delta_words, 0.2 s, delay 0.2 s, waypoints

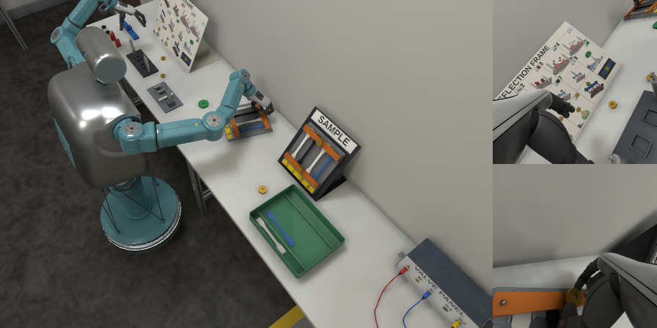R 71 1250 1124, 0 100 -1, 92 -1 -39, 14, tips 17 26 107, 18 66 108, 7 44 67. L -588 1110 1596, 0 100 0, -96 0 -28, 96, tips 15 12 123, 21 -106 124, 4 -106 125. Base. Camera 1281, 0 83 56, 100 0 0

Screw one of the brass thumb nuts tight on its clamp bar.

R down 2 ccw 50 tipleft 1 open 5t500497499i499504500m500500502 L near 1 tipaway 0 B500500500
